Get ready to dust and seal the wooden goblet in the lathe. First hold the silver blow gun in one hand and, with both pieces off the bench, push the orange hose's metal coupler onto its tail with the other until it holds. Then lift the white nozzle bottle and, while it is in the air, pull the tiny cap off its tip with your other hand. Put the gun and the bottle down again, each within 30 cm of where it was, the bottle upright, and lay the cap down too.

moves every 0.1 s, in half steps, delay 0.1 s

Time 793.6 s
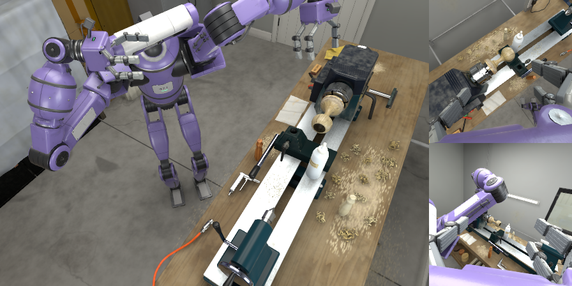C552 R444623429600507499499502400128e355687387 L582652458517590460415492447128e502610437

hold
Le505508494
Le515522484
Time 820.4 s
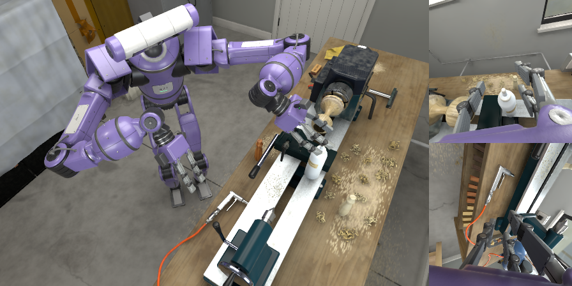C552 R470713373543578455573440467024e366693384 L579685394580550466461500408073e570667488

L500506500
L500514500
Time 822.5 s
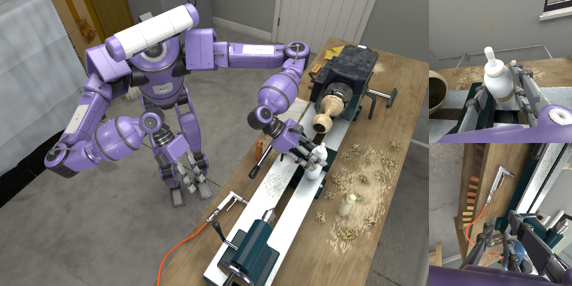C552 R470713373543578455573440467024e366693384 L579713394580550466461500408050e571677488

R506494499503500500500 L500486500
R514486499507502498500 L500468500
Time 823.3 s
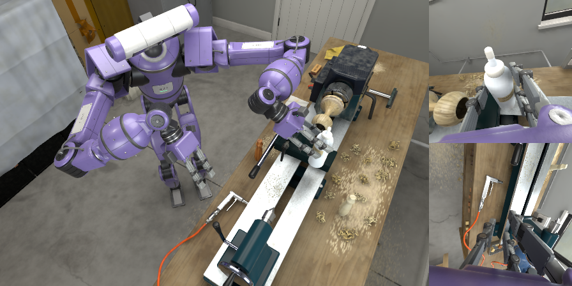C552 R481703372543584468569446452024e380687381 L578689393579550466461500408050e570668487

R508492499504502498500 L500482500
L500492500
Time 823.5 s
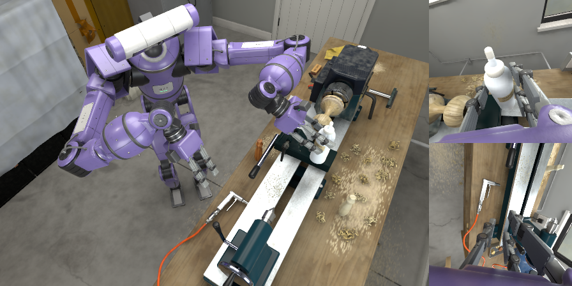C552 R483702372543585469569447450024e381687381 L579686394579551466461500408050e570668487

hold
L500500500
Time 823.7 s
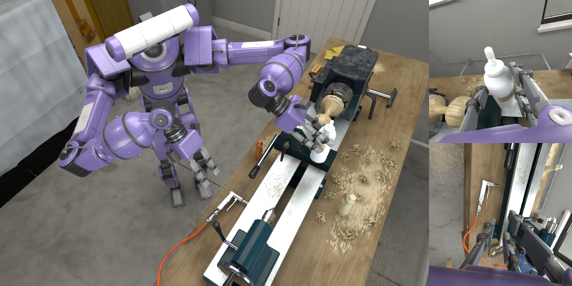C552 R483701372543585470568447450024e381687381 L579685394580550466461500408050e570668487

R500500500 L498500499
R507492501503502500500 L488502496504506495500
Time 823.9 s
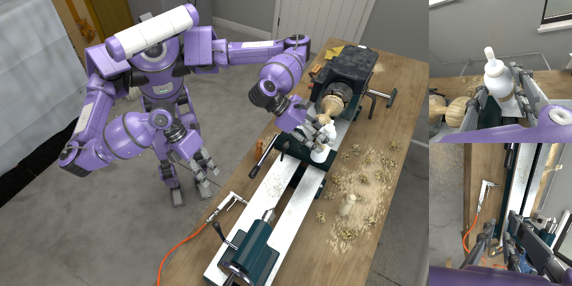C552 R483701372543585470568447450024e381687381 L579685394580550466461500408050e570668487

R517484498508502499500 L475506490508512491500
R534470496515504497500 L463508483510516485500
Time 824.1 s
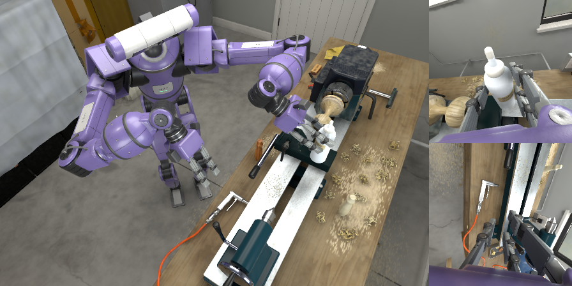C552 R484700372543585471568448448024e384686380 L577686393580549465458503409050e570668486

R546458494522508495500 L451512478515522481500
R556446494528510494500 L446512477516526480500
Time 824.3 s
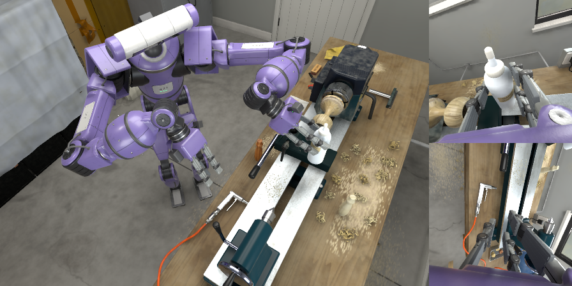C552 R487698371544586474567450445024e386685380 L574686391580546462454508412050e570669485

R561442495531510494500 L445512476516526480500
R562440496531510494500 L446512477516524480500
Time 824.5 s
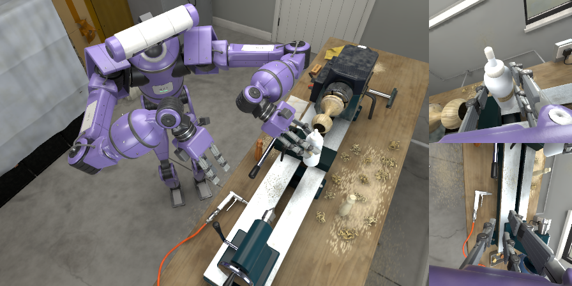C552 R495690370545588484563457435024e397679380 L566688388580541456445520419050e569672480

R562440496529510493500 L445512476516524480500e496506473
R562440493529510493500 L446512474516526480500e494506475
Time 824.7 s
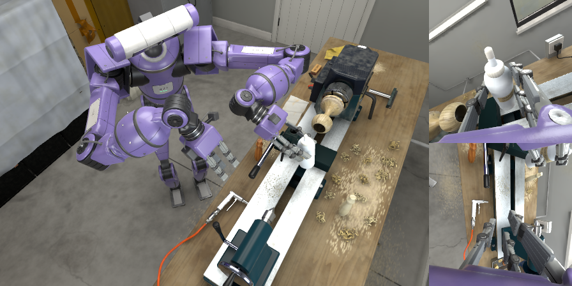C552 R502684370546588494559464428024e405675382 L560690386579538451440529426050e568673476

R562442493529510495500 L446512477516526480500e493512474
R563446495529510495500 L446512477516526480500e491512472
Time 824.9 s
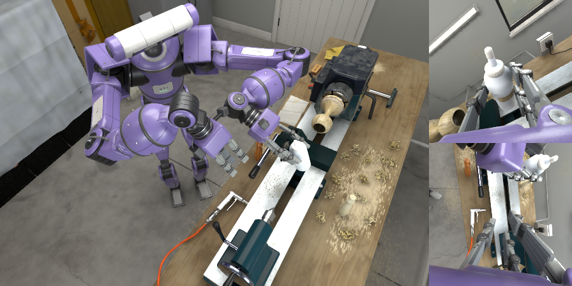C552 R507678370548588500557469424024e409672382 L555690383577536447436537432050e568674475

R564450497528510491500 L449510477515524481500e491508472
R560480502523510493500 L457508480511520486500
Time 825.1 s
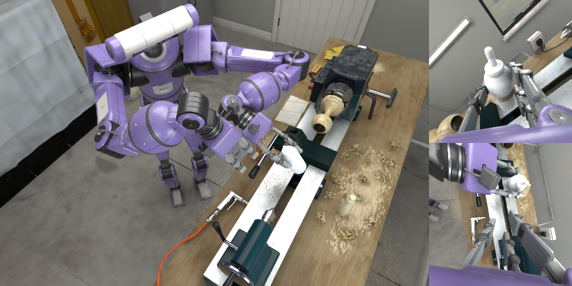C552 R514672369549587509554478418024e418667385 L549692381574533442434546441050e567675472

R553514504519508495500 L469506488509514489500
R541526507511506496500 L485502493505508494500
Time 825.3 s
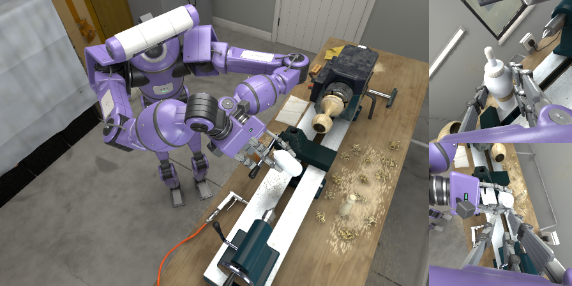C552 R522670370552584517550487414024e427664389 L544693378571531437432554450050e566677468

R526530506504504498500
R516524505501502498500
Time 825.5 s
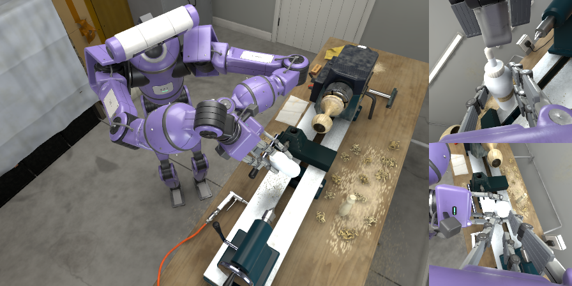C552 R526672370552583520549490413024e428665390 L542693378570531436432555452050e566677468

R509518505
R504510501
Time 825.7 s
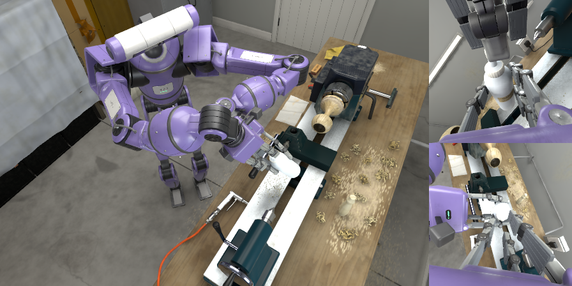C552 R528675371553582520548490413024e429667390 L542693378570531436432556452050e566677468

hold
R500500500
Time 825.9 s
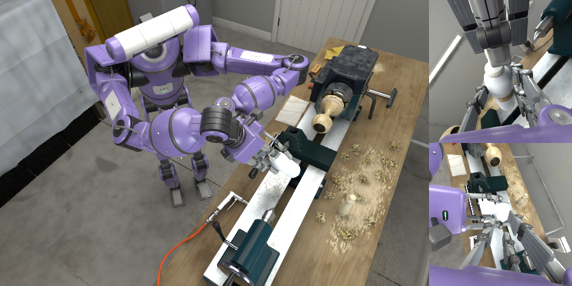C552 R528676371553582520548490413024e429667390 L542693378570531436432555452050e566677468

hold
hold
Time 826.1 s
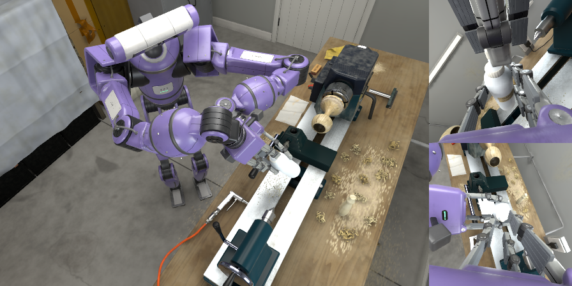C552 R528676371553582520548490413024e429668390 L543693378570531436432555452050e566677468

hold
R500502500
